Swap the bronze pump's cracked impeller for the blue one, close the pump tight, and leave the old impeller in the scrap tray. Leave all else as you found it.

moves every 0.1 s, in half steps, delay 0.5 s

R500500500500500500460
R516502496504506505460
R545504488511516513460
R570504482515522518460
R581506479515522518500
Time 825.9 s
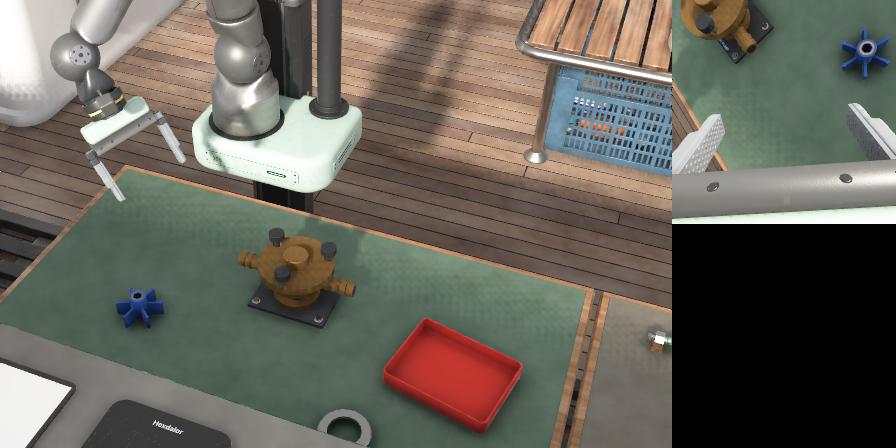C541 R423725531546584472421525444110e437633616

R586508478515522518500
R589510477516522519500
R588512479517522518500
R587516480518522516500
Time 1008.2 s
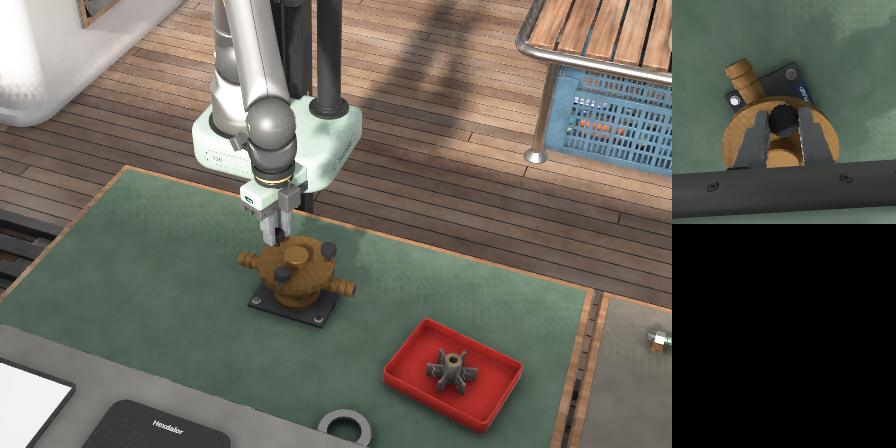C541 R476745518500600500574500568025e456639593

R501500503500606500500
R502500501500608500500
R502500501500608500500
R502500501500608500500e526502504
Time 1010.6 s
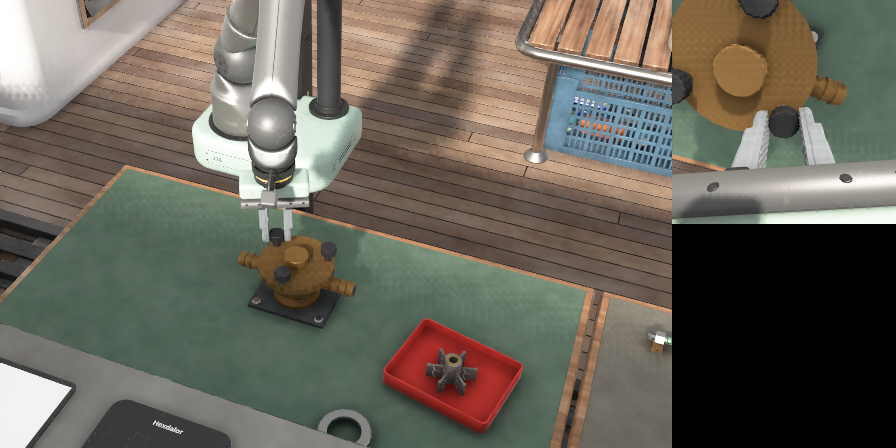C541 R476746519500600500400500493038e478642597

R500454496485486498540e485478540
R501456494479480496540
R501456494477478495540
R500456496477480495532
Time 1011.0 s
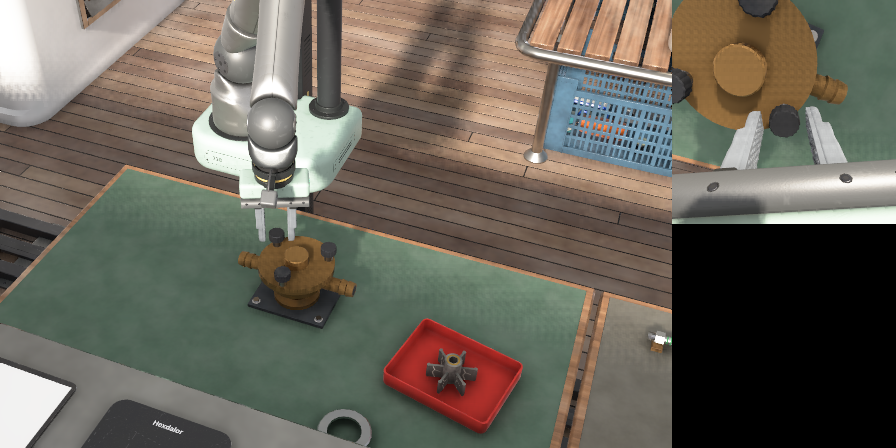C541 R476745519500600500400500494038e478642597

R503456495477480495500
R503456495476478493500
R503458495477478491500
R503462495477478491500
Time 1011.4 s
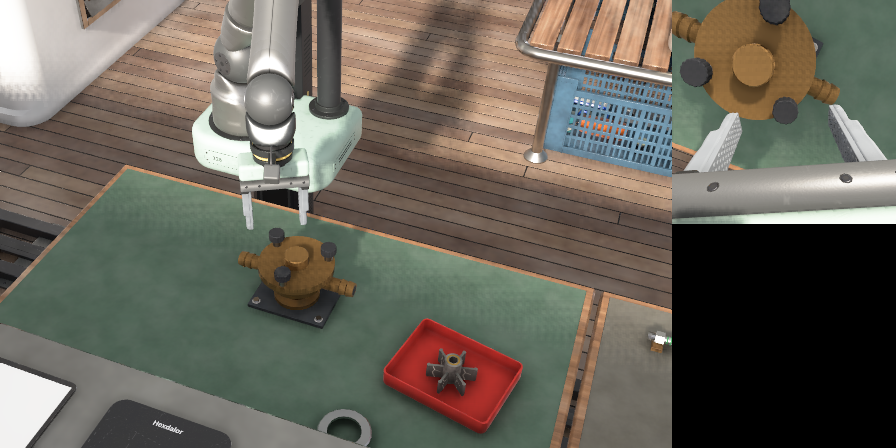C541 R476736518502599489401500483078e475637605

R505470496477478491500
R503476495480482490500
R502486497487488494500
hold
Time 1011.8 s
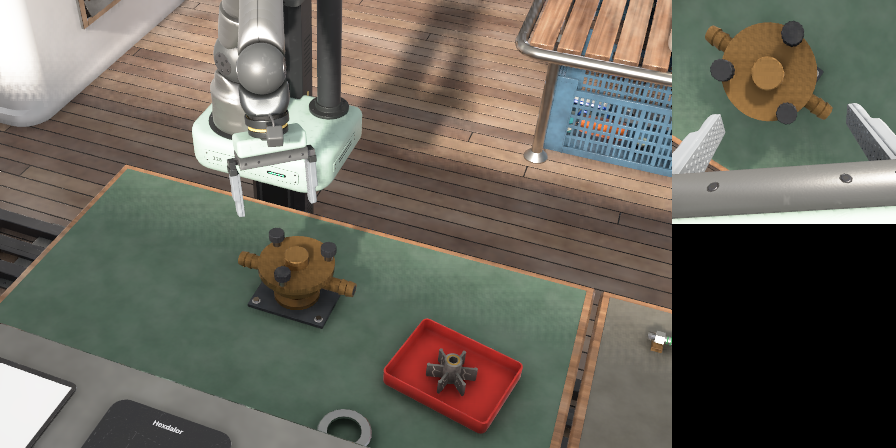C541 R476726517510596472406500467110e465633615

hold
hold
hold
hold
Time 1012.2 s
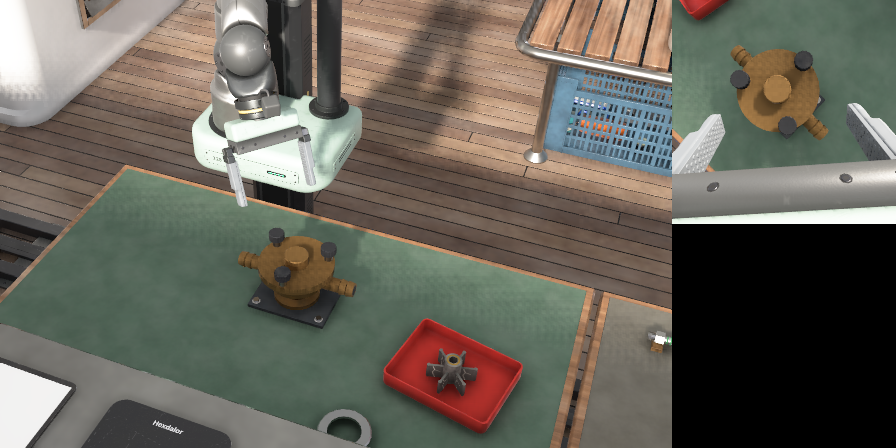C541 R477719516522589459412500453110e457631622

hold
hold
hold
hold
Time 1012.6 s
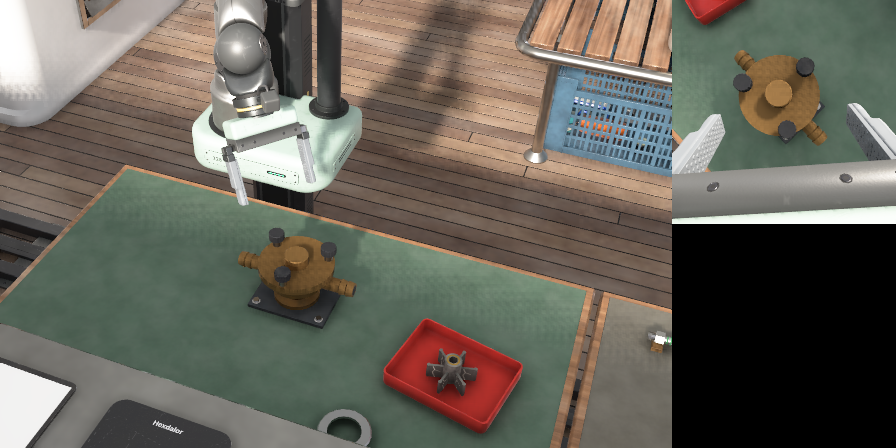C541 R477718515523588458413499451110e456630623

hold
hold
hold
hold
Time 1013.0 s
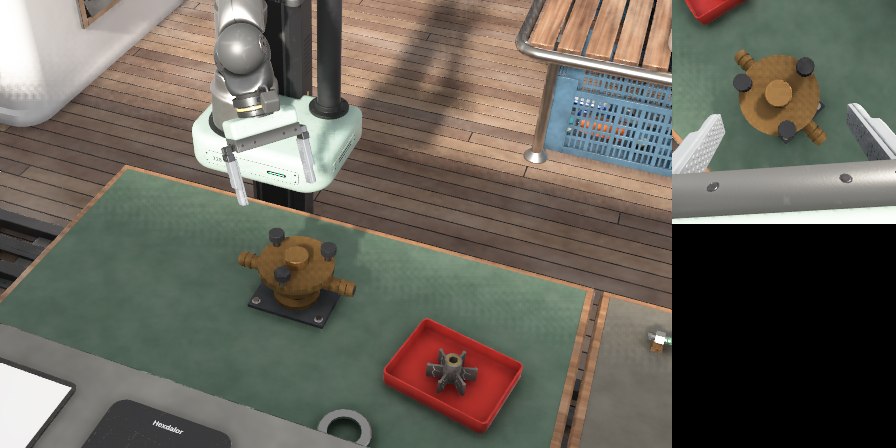C541 R477718515523588458413499451110e456630623

hold
hold
hold
hold
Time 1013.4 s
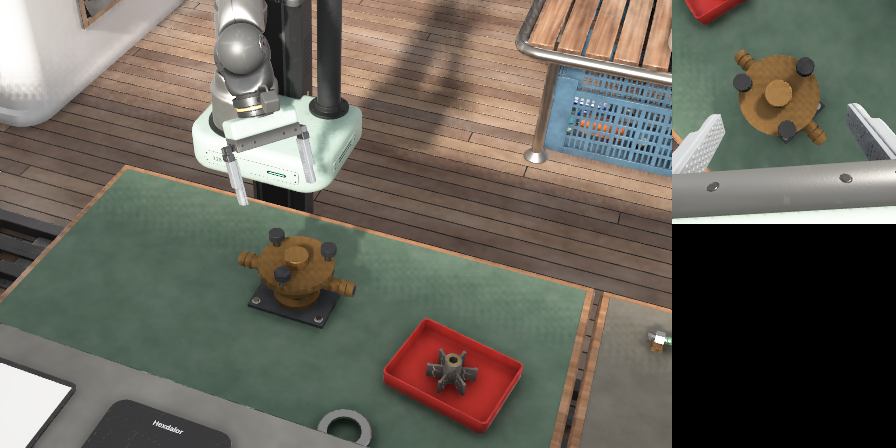C541 R477718515523588458413499451110e456630623

done
